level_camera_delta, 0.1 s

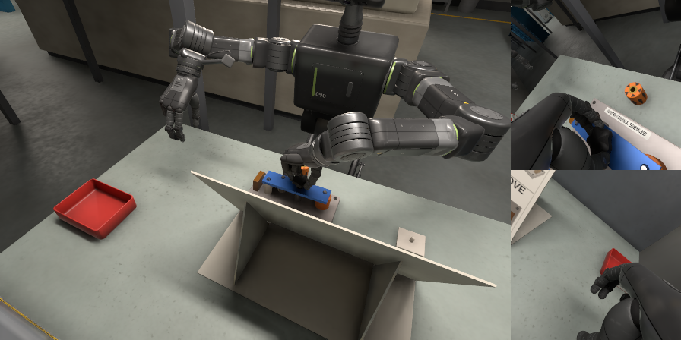R -176 435 627, 0 100 0, -45 0 -90, 54, tips 15 12 125, 23 81 125, 6 81 125, -10 40 66, -22 39 60. L 117 490 495, 0 100 0, 60 0 -80, 29, tips 14 -25 124, 24 -69 125, 6 -69 125, -10 -42 56, -22 -42 51. Base. Camera 1426, 1 68 73, 100 -1 0

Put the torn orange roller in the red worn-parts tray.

R500500500500500500501t501499500i500499500m500499500r500500500l500500499 L499500501500554500485t503480494i498511497m500509497r500499500l500500500 B500500500
